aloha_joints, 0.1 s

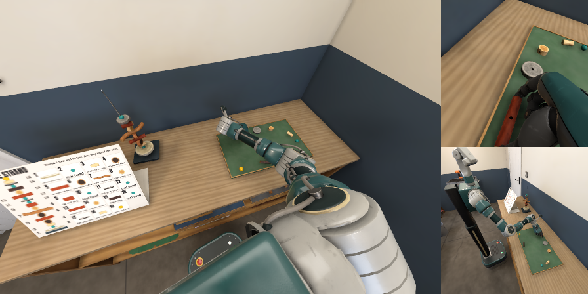R joints 30 38 -39 78 5 -90 132, 577 -390 23, 37 -8 -93, -21 -98 0, 53, tips 16 -1 125, 15 90 125, 6 43 70, -10 40 62, -21 39 56. Torso joints 726. Base. Head -28 55. Camera 117 -38 687, 51 -26 -82, -46 -89 0
[0.516, 0.665, -0.677, 1.357, 0.083, -1.568, 2.311, 0.55, 0.016, -0.001, 0.125, 0.015, 0.090, 0.125, 0.006, 0.043, 0.070, -0.010, 0.040, 0.062, -0.021, 0.039, 0.056, 0.726, 0.000, 0.000, 0.000, -0.481, 0.955]

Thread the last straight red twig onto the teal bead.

[0.517, 0.666, -0.675, 1.362, 0.084, -1.573, 2.309, 0.40, 0.016, 0.005, 0.125, 0.015, 0.084, 0.126, 0.006, 0.043, 0.067, -0.010, 0.041, 0.060, -0.021, 0.040, 0.054, 0.726, 0.000, 0.000, 0.000, -0.480, 0.955]
